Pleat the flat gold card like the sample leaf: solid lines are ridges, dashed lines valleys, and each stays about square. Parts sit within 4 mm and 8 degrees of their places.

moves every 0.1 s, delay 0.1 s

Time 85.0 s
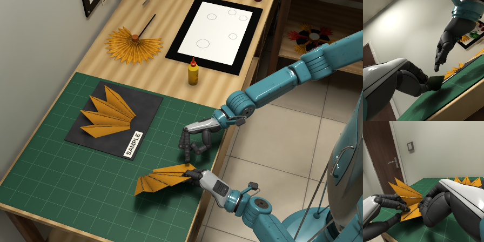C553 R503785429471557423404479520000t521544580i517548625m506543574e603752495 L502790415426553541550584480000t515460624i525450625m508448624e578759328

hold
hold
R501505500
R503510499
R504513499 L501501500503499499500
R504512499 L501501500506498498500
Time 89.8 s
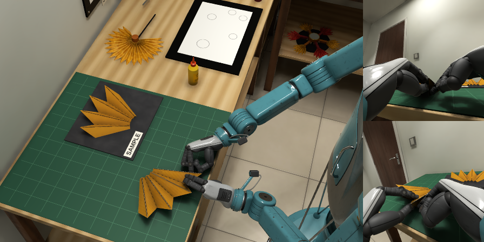C553 R505796421472558423404479520000t521544580i518545624m506543574e603756486 L503792415422536552557574535000t515459624i523449625m509448625e583764340

Ri499504501
Ri499505501
Lt506477490m499513493
hold
Lm501512493
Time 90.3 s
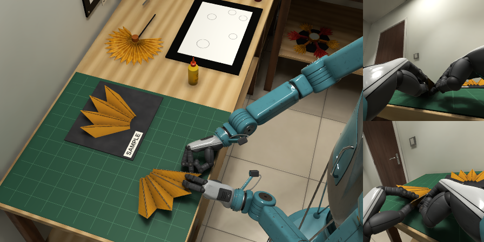C553 R505796421472558423404479520000t521544580i518546624m506543574e603756486 L503792415422536552557574535000t514459624i523449625m504447625e582764340

Ri499506502
hold
Lm496515491
Ri499506502
hold
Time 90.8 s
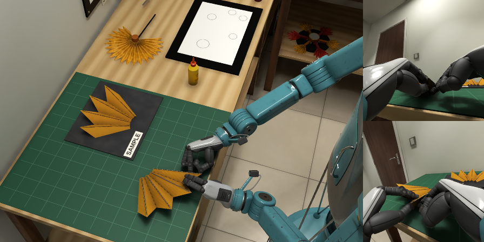C553 R505796421472558423404479520000t521544580i517548624m506543574e603756486 L503792415422536552557574535000t514459624i523449625m507448624e582764340

Lm499513493
hold
hold
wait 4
Ri499504501
hold
